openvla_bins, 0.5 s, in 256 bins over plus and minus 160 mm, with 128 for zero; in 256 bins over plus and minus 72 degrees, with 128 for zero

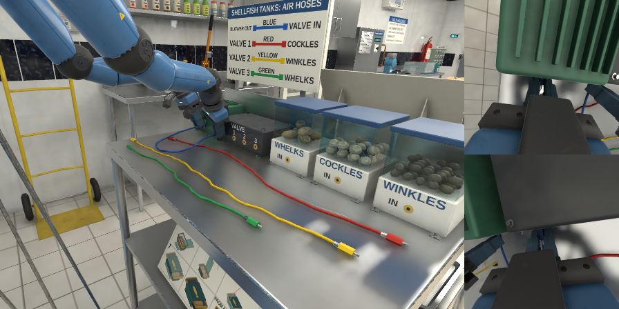R -47 -81 1010, 11 62 77, 57 60 -56, 13. L -131 -121 1109, 40 83 40, 60 10 -79, 13. Base. Camera 324, 3 -93 -35

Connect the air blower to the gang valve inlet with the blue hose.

128 128 128 128 128 128 91 127 128 127 128 128 128 91 128 128 128
